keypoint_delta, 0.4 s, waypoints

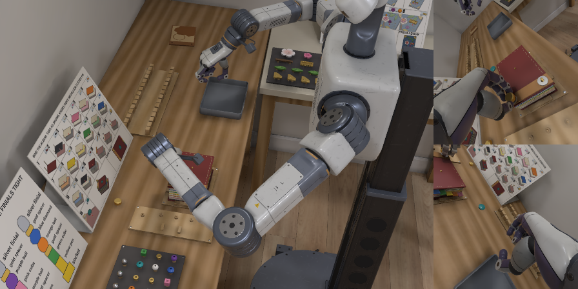R 50 1153 1620, -1 100 0, -94 -1 -35, 19, tips 17 23 106, 17 70 108, 6 43 74, -10 40 66, -21 39 60. L -59 1230 1244, -1 100 0, -17 0 -99, 9, tips 15 -35 123, 25 -63 126, 5 -55 124, -10 -43 56, -22 -42 51. Base. Camera 1325, 4 66 75, 100 -6 0

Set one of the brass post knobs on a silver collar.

R500500500504500501496500498t500500500i499500500m500500500r500500500l500500500 L500504500502500509499500491t504481493i496517494m501501499r500500500l500500501 B500500500
